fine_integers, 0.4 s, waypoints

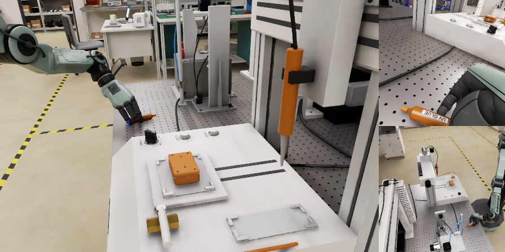R 536 450 20, 38 11 -92, 28 -96 0, 8, tips 20 37 148, 21 75 149, 8 53 85, -13 49 75. Camera 526 -615 472, 17 89 -43, 98 -21 -3
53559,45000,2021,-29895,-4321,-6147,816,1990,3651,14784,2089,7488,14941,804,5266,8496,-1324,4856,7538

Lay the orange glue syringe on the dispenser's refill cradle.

53553,45009,2519,-29894,-4322,-6148,0,1998,4710,14501,2211,6397,14646,811,5276,7821,-1324,4960,7127
